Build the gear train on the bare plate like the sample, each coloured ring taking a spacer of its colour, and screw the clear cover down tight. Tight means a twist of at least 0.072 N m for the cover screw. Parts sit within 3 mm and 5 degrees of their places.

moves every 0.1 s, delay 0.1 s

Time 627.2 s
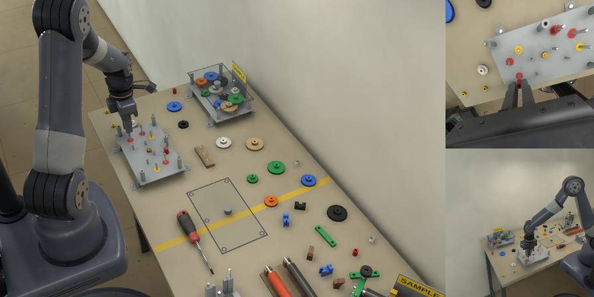C544 R428753531500600500545500410011e418629478

R500505499
R500505499
R500505499
R500504499
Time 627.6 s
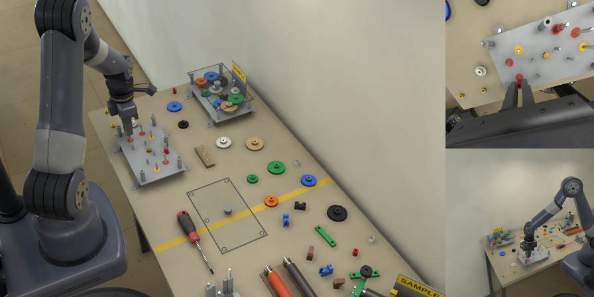C544 R428756531500600500545500410011e419630479

R500504499
R500505499
R500505499
R500505499
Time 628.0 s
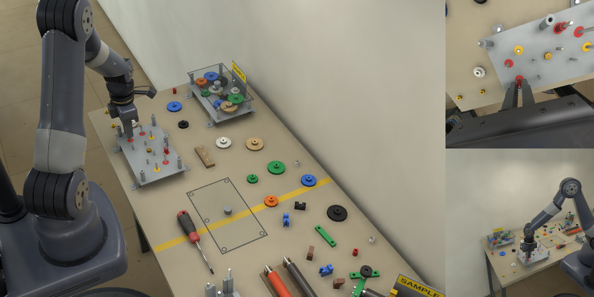C544 R428758531500600500545500410011e419631481

R500505499
R501504499
R501504499
R500505499
